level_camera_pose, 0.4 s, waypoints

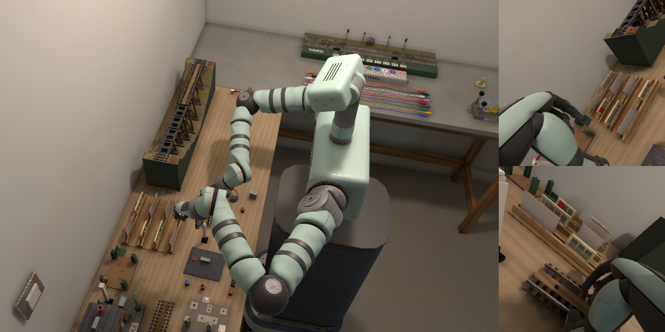R -56 1367 946, -3 98 -17, -99 0 17, 19, tips 14 17 91, 14 60 92, 6 36 58. L -110 1162 750, 0 100 0, 91 0 -42, 39, tips 13 -4 104, 13 -74 105, 5 -36 62. Base. Camera 1394, 5 76 64, 100 -7 0
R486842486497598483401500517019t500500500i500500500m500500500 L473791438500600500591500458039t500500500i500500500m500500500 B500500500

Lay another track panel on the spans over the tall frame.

R480819500497598483401500517004t500510497i501490496m500500499
